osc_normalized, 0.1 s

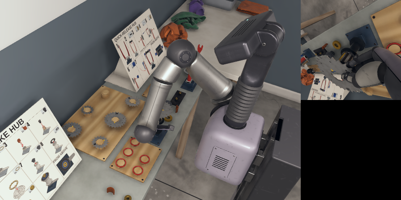R 335 -133 983, 19 -98 11, 3 -10 -99, 0, tips 12 35 104, 20 44 104, 4 44 104, -9 36 47. Base. Camera 67 703 1816, 26 -71 -66, -90 -42 10

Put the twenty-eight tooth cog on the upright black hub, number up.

[0.005, -0.002, -0.032, 0.000, -0.005, -0.003, 1.00, 0.000, 0.000, 0.000, 0.000, 0.000, 0.000, 0.000, 0.000, 0.000, 0.000, 0.000, 0.000, 0.000, 0.000, 0.000]
